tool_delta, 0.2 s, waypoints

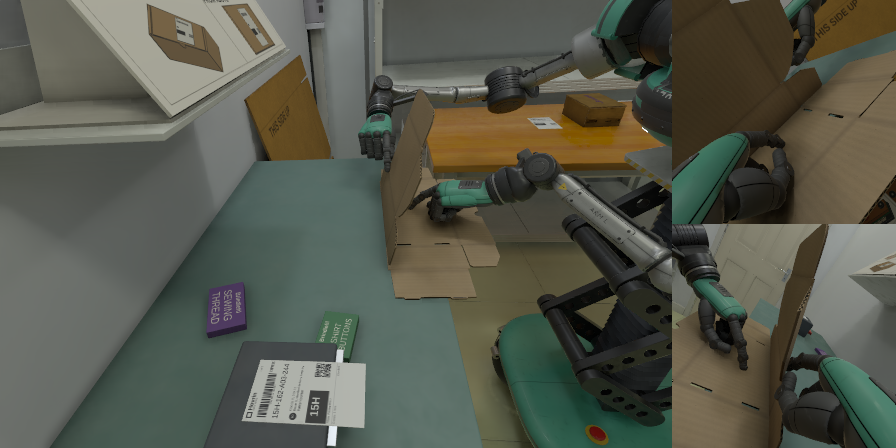R 92 354 789, 1 92 -40, -24 -38 -89, 0, tips 32 78 94, 29 114 119, 5 40 64, -10 37 58, -22 37 54. L 183 416 634, -31 94 17, 86 35 -38, 0, tips 33 -77 95, 29 -112 121, 5 -40 64, -10 -37 59, -22 -38 55. Base. Camera 1201, -4 54 84, 100 7 0

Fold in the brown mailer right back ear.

R515489513516502498500t500500500i501497501m500500501r500500500l501499501 L498509518493498501500t499503503i498527506m500500500r500500500l500500500 B500500500
